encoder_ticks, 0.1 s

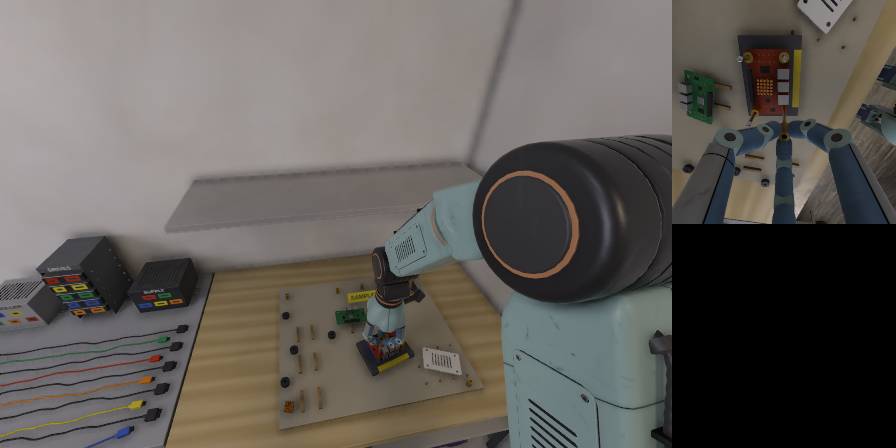R joints -3 19 120 0 36 -162, 412 20 131, 0 0 -100, -96 27 0, 8, tips 0 -11 146, 10 6 146, -10 6 146. Torso joints 313. Base. Camera 56 195 734, 81 -14 -56, -17 -99 0
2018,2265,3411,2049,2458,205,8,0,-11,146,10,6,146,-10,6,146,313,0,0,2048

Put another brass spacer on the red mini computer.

2018,2270,3413,2049,2451,205,0,0,-7,144,4,3,143,-5,3,144,313,0,0,2048
